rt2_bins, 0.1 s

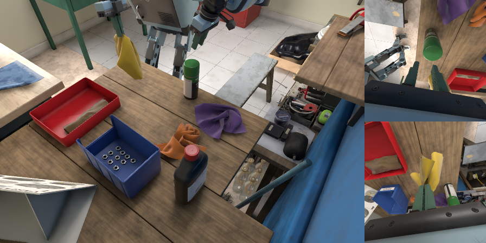R 530 96 263, 17 26 -95, -97 24 -10, 2. L 473 398 253, -5 -29 -96, 96 -29 4, 30. Base. Camera 1253 670 750, -60 -26 -75, -39 92 -1

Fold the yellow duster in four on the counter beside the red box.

0 128 128 128 128 128 128 255 127 122 127 120 132 138 186 128 128 128
